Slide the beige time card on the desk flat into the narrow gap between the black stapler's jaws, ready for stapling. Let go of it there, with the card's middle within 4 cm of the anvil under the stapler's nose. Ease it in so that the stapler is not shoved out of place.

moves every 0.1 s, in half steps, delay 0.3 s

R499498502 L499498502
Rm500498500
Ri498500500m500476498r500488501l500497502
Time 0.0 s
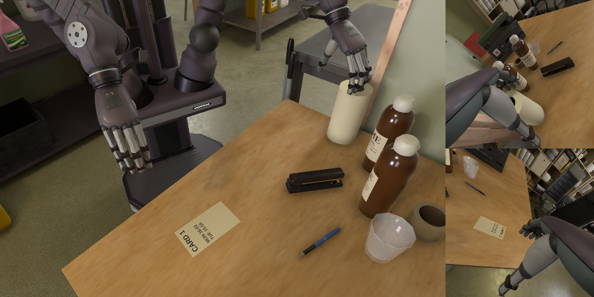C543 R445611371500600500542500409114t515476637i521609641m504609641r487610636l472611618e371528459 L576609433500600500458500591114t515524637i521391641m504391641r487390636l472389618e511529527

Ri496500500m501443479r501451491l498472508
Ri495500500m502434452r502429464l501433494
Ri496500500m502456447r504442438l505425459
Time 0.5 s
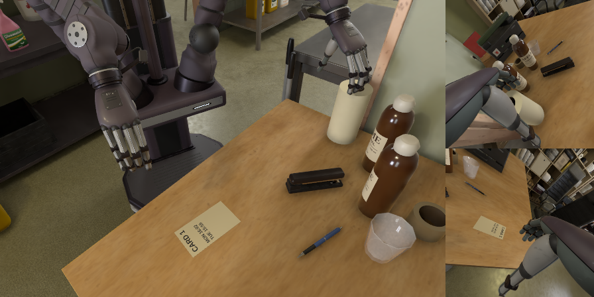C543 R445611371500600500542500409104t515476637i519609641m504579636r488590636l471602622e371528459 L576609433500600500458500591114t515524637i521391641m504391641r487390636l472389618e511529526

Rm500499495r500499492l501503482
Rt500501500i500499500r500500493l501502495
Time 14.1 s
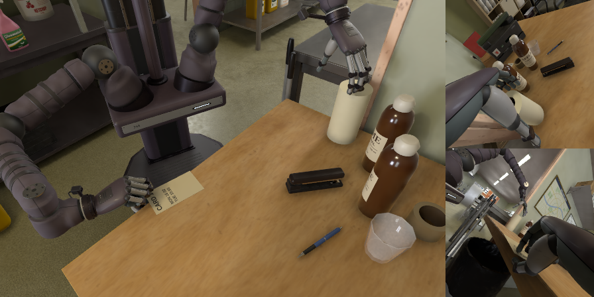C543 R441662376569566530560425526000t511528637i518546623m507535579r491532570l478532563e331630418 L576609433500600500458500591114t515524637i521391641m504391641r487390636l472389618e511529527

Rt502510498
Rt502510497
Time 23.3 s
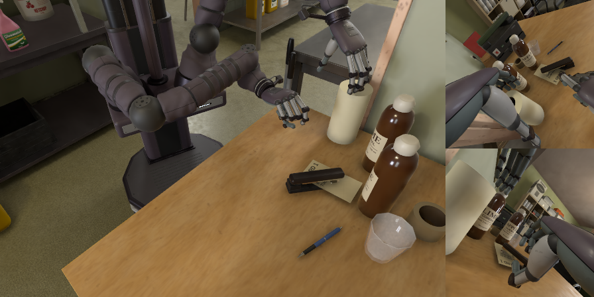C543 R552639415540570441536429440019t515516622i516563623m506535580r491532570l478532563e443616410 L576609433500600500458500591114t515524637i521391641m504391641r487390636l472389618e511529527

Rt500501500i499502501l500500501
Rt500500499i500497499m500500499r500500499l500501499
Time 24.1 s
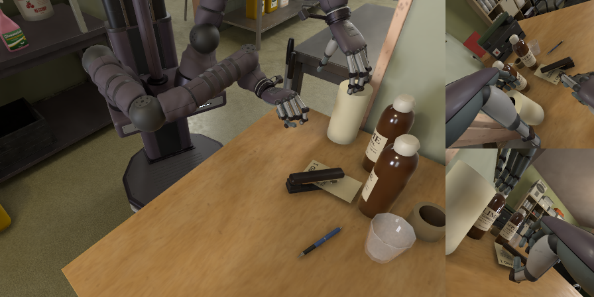C543 R552639415540570441536429440009t515522620i517558620m506535576r491532566l478532560e443616410 L576609433500600500458500591114t515524637i521391641m504391640r487390636l472389618e511529527

Rm500500496r500501497l500501497
Rm501500496r500501497l500501497
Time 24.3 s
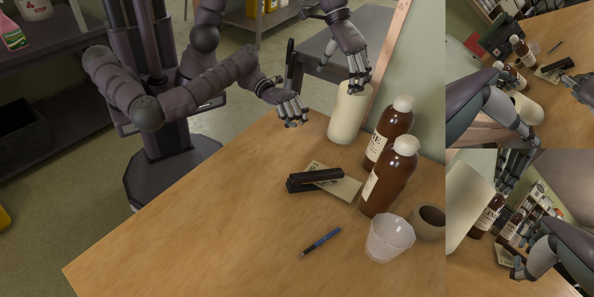C543 R552639415540570441536429440007t515524620i517557621m506535573r491533564l478533558e443616410 L576609433500600500458500591114t515524637i521391641m504391641r487390636l472389618e511529527

Rm501501497r500501497l500501497
Rr500501498
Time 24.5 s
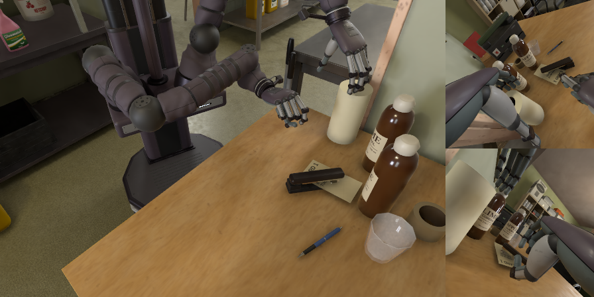C543 R552639415540570441536429440005t516526620i517557621m506535571r491534562l478534556e443616410 L576609433500600500458500591114t515524637i521391641m504391641r487390636l472389618e511529527

Rm500502498r500502498l499501499
done
